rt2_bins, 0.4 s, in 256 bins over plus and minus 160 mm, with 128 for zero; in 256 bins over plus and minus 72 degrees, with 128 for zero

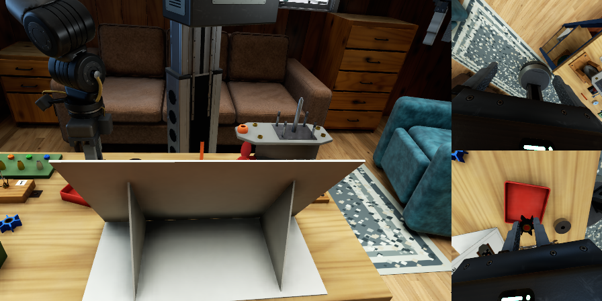R 312 -531 88, 0 0 -100, -86 50 0, 26. L 608 280 369, 0 0 -100, 0 -100 0, 110. Base. Camera 899 -651 484, -64 55 -54, 60 79 8

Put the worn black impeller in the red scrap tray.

0 124 123 125 128 128 128 254 128 128 128 128 128 128 0 128 128 128
